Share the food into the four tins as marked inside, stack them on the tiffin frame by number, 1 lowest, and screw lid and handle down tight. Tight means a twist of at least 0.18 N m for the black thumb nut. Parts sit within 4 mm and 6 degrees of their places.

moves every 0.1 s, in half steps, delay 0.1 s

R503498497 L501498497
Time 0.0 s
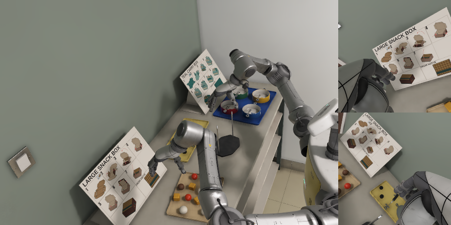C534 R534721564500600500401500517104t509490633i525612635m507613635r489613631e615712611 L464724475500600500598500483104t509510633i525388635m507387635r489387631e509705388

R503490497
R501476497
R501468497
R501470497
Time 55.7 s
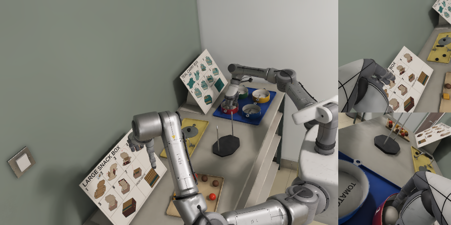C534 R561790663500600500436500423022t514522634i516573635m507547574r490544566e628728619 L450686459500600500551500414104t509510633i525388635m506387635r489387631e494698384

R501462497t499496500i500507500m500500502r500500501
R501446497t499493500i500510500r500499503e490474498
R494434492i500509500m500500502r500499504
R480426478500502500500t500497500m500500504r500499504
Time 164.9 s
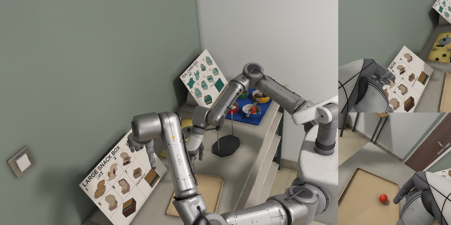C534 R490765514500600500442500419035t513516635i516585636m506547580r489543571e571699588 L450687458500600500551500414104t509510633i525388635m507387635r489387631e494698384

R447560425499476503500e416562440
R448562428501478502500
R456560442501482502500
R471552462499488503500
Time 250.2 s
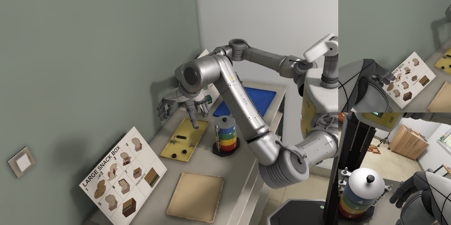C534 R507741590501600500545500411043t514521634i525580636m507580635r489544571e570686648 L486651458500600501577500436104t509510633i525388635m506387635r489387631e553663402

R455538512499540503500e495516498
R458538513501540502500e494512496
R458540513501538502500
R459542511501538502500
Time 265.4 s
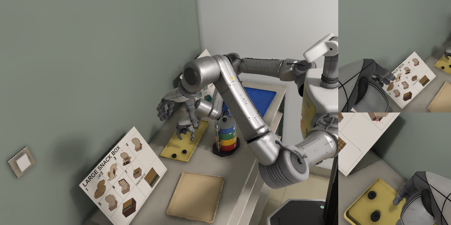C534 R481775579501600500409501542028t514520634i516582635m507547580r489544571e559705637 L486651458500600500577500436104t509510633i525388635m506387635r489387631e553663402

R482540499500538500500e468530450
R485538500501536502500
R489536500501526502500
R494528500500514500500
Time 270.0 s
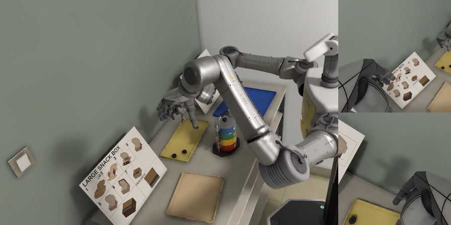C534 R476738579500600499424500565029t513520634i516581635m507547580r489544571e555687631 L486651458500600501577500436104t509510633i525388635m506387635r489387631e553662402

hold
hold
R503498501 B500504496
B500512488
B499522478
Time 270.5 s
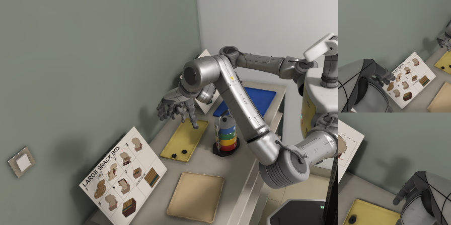C534 R476738579500600499425500566029t513520634i516581635m507547580r489544571e556687630 L485651459500600500577500436104t509510633i525388635m506387635r489387631e551662401

B498531470
B498540462
B498547455
B499553449
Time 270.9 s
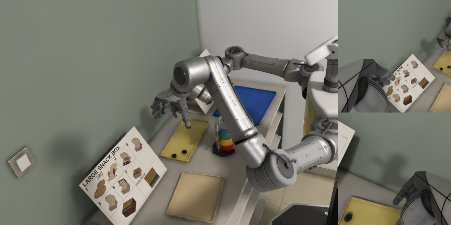C534 R481738582500600499431500573029t513520634i516581635m507547580r489544571e566687624 L479651461500600500570500429104t509510633i525388635m506387635r489387631e537662397

B499558443
B499563439
B499566435
B499568434
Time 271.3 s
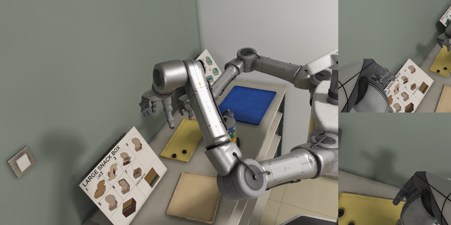C534 R488738584500600499442500582029t513520634i516581635m507547580r489544571e577687615 L468651465500600500559500419104t509510633i525388635m506387635r489387631e519662394

B499568433
B499568434
B499566436
B499563439
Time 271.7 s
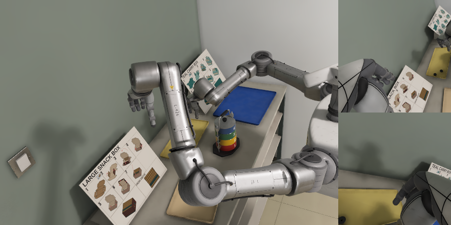C534 R498738586500600500459500591029t513520634i516581635m507547580r489544571e592687599 L455651472500600501543500409104t509510633i525388635m506387635r489387631e492662393

B499558443
B499552449
B498545456
B498538463
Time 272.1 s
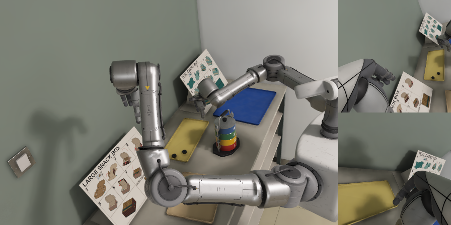C534 R506738586500600500475500597029t513520634i516581635m507547580r489544571e601687583 L446651481500600501527500404104t509510633i525388635m506387635r489387631e469662397

B498530470
B499521479
B500512488
hold
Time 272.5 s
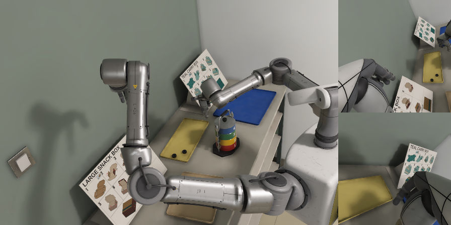C534 R511738585500600500484500599029t513520634i516581635m507547580r489544571e606687574 L441651486500600500518500402104t509510633i525388635m506387635r489387631e457662401

hold
hold
hold
hold
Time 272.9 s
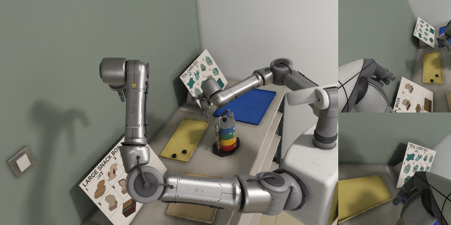C534 R512738586499600500485500599029t513520634i516581635m507547580r489544571e606687573 L442651488500600500517500401104t509510633i525388635m507387635r489387631e456662401

hold
hold
hold
hold
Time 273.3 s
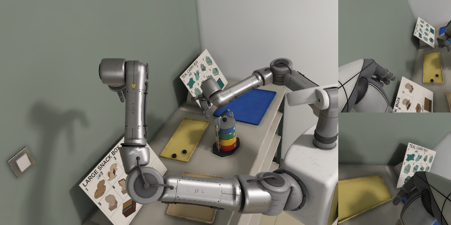C534 R512738585500600500485500599029t513520634i516581635m507547580r489544571e606687573 L441651487500600501517500402104t509510633i525388635m506387635r489387631e456662401

hold
R492490497
R476486495
R457514490502502499500
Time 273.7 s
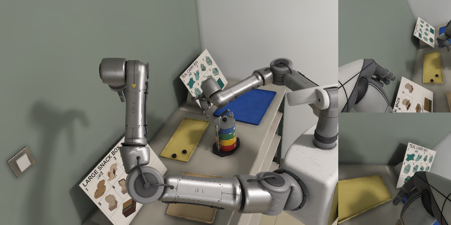C534 R510737585499600500485500599029t513520634i516581635m507547580r489544571e603687573 L441651487500600500517500402104t509510633i525388635m506387635r489387631e456662401

R443554487
R438580487500504500500
R441586488e433554470
R443586489501504502500e433550465
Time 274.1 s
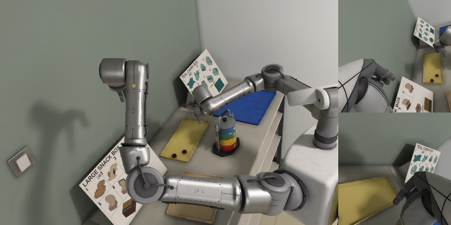C534 R498749583501600499487501599029t513520634i516581635m507547580r489544571e590695567 L441651487500600500517500402104t509510633i525388635m506387635r489387631e456662401

R445588488e438554461
R447588488501504502500e436556455
R448588489
R450588490503504501500
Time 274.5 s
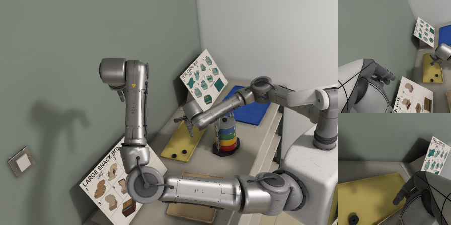C534 R488765581501600499489501599029t513520634i516581635m507547580r489544571e580703561 L441651487500600500517500402104t509510633i525388635m507387635r489387631e456662401

R457584490
R471568493
R485548495502500504500
R497524499
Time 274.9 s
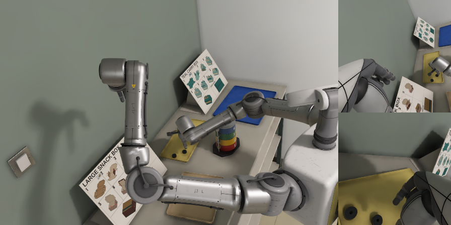C534 R478783579501600500491500600029t513520634i516581635m507547580r489544571e569716549 L441651487500600500517500402104t509510633i525388635m506387635r489387631e456662401

hold
hold
hold
R502516499t501503500i500499500
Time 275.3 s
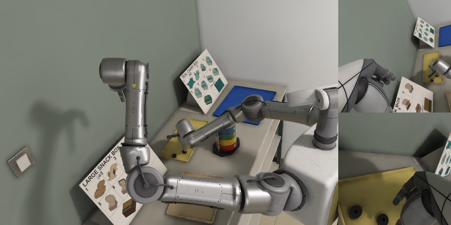C534 R477785579500600500491500600029t513520634i516581635m507547580r489544571e569717549 L441651487500600500517500402104t509510633i525388635m507387635r489387631e456662401

R502534499t501506500i500495500
R504542498t502509500i500492500e489524479
R506536498t502510500i500489500e490518482
R504520498t502510500i500489500
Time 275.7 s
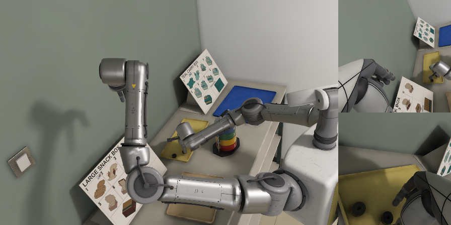C534 R477792579500600500491500600019t515527634i517576635m507547580r489544571e568720547 L441651487500600500517500402104t509510633i525388635m506387635r489387631e456662401

R504508498t500502499i500497499
Rt500506498i501493498m500500497r500500497
Rt500507498i501493498
Rt501508498m500500496r500500497
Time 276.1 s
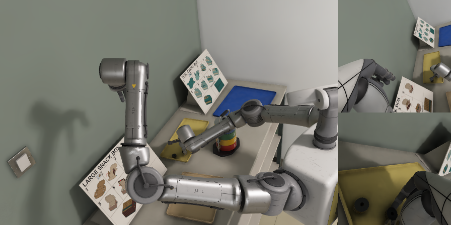C534 R477794579500600500491500600011t515531634i517570635m507547579r489544571e568721546 L441651487500600501517500402104t509510633i525388635m507387635r489387631e456662401

Rt500508498m500500497r500500497
Rt501508498i501493498m500500497r500500497
Rt500507498m500500497r500500497
R504498500t500507498m500500497r500501497
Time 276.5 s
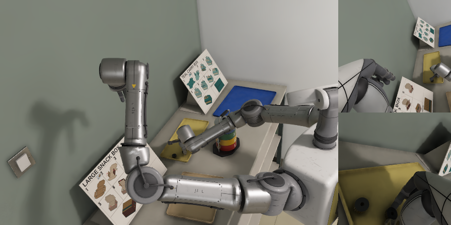C534 R477794579500600500491500600010t516532634i517569635m507547575r489544566e568721546 L441651487500600500517500402104t509510633i525388635m507387635r489387631e456662401

hold
Rt500508499m500500497r500501497
R504496498
Rt500508499m500500497r500501498
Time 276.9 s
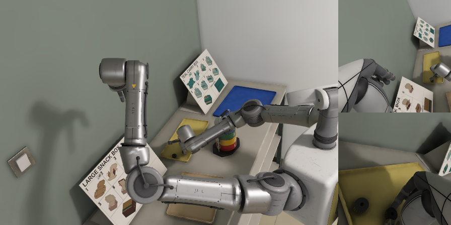C534 R477794579500600500491500600010t516532634i517569635m507547571r489545562e568721546 L441651487500600500517500402104t509510633i525388635m506387635r489387631e456662401

hold
R504486500t500508498m500501498r500501499
R504464500
R511434500500496500500
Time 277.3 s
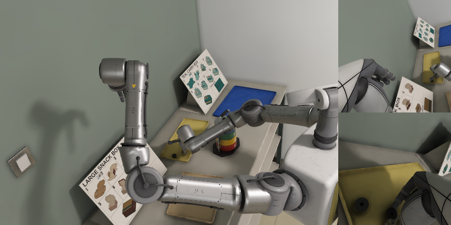C534 R477793579500600500491500600010t515532634i517569635m507548569r489546561e568721547 L441651487500600500517500402104t509510633i525388635m506387635r489387631e456662401

R520410502500488500500
R534396508498480501500e551434559
R546394511498472501500
R557396511499468498500
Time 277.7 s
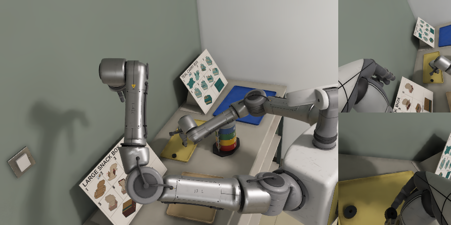C534 R481774580499600500481499598010t516532634i517569635m507548568r489546561e579707560 L441651487500600501517500402104t509510633i525388635m506387635r489387631e456662401

R561400511499466498500
R564402512497464499500e586436551
R566402513497462499500
R569404514499462498500
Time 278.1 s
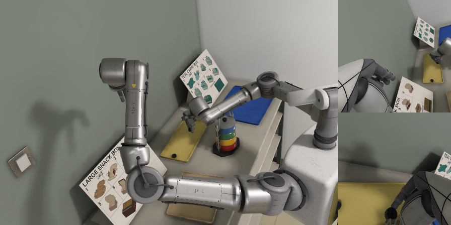C534 R492756582499600500460499592010t516532634i517569635m507548568r489546561e593697569 L441651487500600500517500402104t509510633i525388635m506387635r489387631e456662401

R569406514500462500500
R574412517497462499500
R581418518497460499500e600450516
R591434520497460499500e607458512
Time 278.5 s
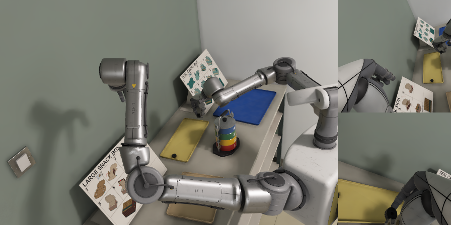C534 R508735586500600500434500575010t516532634i517569635m507548568r489546561e618683576 L441651487500600501517500402104t509510633i525388635m506387635r489387631e456662401

R603460522500462500500e616476508
R611486523498464501500e620490502
R615506526497466499500
R612522524497468499500
